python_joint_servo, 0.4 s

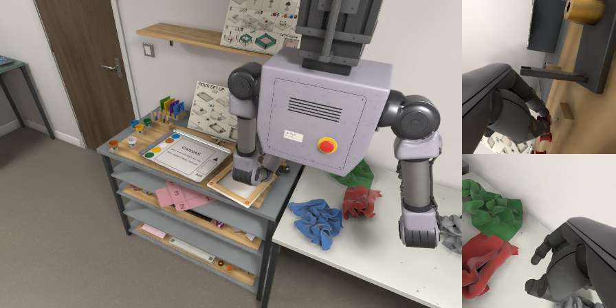R joints -14 22 131 16 -84 15, 380 -329 253, -8 0 -100, 100 0 -8, 11, tips 15 28 125, 22 65 126, 5 43 74, -11 40 66, -27 38 59. L joints -6 -2 61 -104 -30 69, 458 298 46, 25 68 -69, -96 10 -24, 0, tips 14 -35 125, 21 -54 126, 5 -44 66, -12 -42 58, -28 -39 53. Torso joints 737. Base. Camera -722 -86 1019, 71 34 -61, 44 -90 2
right.servo_j([-0.236, 0.386, 2.294, 0.271, -1.461, 0.253])
right.gripper.move(0.011)
right.move_thumb(0.015, 0.028, 0.125)
right.move_index(0.022, 0.065, 0.126)
right.move_middle(0.005, 0.043, 0.074)
right.move_ring(-0.011, 0.040, 0.066)
right.move_little(-0.027, 0.038, 0.059)
left.servo_j([-0.101, -0.043, 1.072, -1.812, -0.529, 1.212])
left.gripper.move(0.000)
left.move_thumb(0.014, -0.035, 0.125)
left.move_index(0.021, -0.054, 0.126)
left.move_middle(0.005, -0.044, 0.066)
left.move_ring(-0.012, -0.042, 0.058)
left.move_little(-0.028, -0.039, 0.053)
torso.move(0.737)
base.move(0.000, 0.000, 0.000)

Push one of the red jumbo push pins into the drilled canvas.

right.move_middle(0.005, 0.044, 0.073)
right.move_ring(-0.011, 0.040, 0.065)
left.servo_j([-0.104, -0.043, 1.088, -1.791, -0.527, 1.187])
left.move_thumb(0.016, -0.043, 0.123)
left.move_index(0.020, -0.046, 0.123)
left.move_middle(0.005, -0.044, 0.067)
left.move_little(-0.027, -0.040, 0.053)
